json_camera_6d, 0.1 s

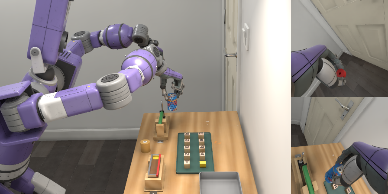R 106 -6 1576, 8 92 39, 84 -27 46, 30, tips 15 23 124, 24 68 126, 6 69 126, -10 42 56. L 59 -142 1919, 8 92 39, -54 37 -76, 19, tips 15 -28 124, 23 -62 125, 6 -63 126, -10 -43 56. Base. Camera 796, -8 -92 -39
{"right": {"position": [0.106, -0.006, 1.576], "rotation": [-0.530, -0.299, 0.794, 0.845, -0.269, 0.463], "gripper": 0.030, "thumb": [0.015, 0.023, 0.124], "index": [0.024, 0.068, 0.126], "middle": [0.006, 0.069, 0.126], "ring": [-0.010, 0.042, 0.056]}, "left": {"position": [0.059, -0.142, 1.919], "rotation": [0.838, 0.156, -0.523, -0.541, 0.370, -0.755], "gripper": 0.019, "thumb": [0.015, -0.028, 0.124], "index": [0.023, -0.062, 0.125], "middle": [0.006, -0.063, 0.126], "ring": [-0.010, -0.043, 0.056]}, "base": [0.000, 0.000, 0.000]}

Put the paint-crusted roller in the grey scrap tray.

{"right": {"position": [0.122, 0.015, 1.528], "rotation": [-0.446, -0.323, 0.835, 0.892, -0.240, 0.384], "gripper": 0.015, "thumb": [0.016, 0.039, 0.121], "index": [0.023, 0.062, 0.124], "middle": [0.006, 0.061, 0.123], "ring": [-0.010, 0.042, 0.057]}, "left": {"position": [0.059, -0.142, 1.919], "rotation": [0.838, 0.157, -0.523, -0.541, 0.371, -0.755], "gripper": 0.005, "thumb": [0.017, -0.045, 0.119], "index": [0.022, -0.053, 0.122], "middle": [0.006, -0.055, 0.123], "ring": [-0.010, -0.043, 0.056]}, "base": [0.000, 0.000, 0.000]}
